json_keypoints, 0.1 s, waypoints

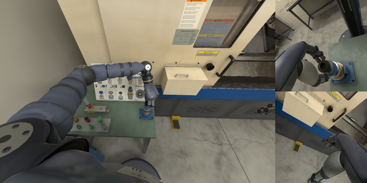R 424 -359 345, 0 0 -100, 98 17 0, 96, tips 15 -12 123, 21 106 124, 4 106 125, -13 107 122, -28 104 102. L 480 101 163, 1 0 -100, 74 67 0, 35, tips 16 -21 124, 25 -71 126, 6 -72 126, -11 -43 56, -22 -42 51. Base. Head 22 50. Camera 122 28 700, 60 24 -77, 37 -93 0
{"right": {"points": [423.4, -359.0, 464.5, 366.6, -369.2, 344.4, 480.8, -349.1, 344.6], "thumb": [15.0, -12.1, 123.1], "index": [21.1, 105.7, 124.2], "middle": [4.0, 106.3, 125.3], "ring": [-12.5, 106.7, 121.6], "little": [-28.1, 104.4, 102.2]}, "left": {"points": [479.8, 101.4, 282.6, 501.0, 119.6, 162.6, 460.0, 82.7, 162.5], "thumb": [16.3, -21.3, 124.4], "index": [24.6, -71.3, 125.7], "middle": [6.5, -71.5, 125.6], "ring": [-10.5, -43.1, 55.7], "little": [-22.2, -41.9, 50.7]}, "base": [0.0, 0.0, 0.000], "head": [0.383, 0.872]}

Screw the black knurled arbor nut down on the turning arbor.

{"right": {"points": [421.2, -359.3, 465.1, 365.5, -369.7, 344.5, 479.5, -348.4, 345.8], "thumb": [14.9, -12.0, 123.1], "ring": [-12.6, 106.7, 121.6], "little": [-28.2, 104.3, 102.2]}, "left": {"points": [478.1, 101.8, 282.8, 484.4, 129.4, 162.7, 474.0, 73.2, 162.8], "thumb": [15.5, -20.5, 124.4], "index": [24.6, -71.4, 125.6], "middle": [6.4, -71.7, 125.6], "ring": [-10.4, -41.3, 62.1], "little": [-21.1, -39.6, 56.8]}, "base": [0.0, 0.0, 0.001], "head": [0.389, 0.870]}
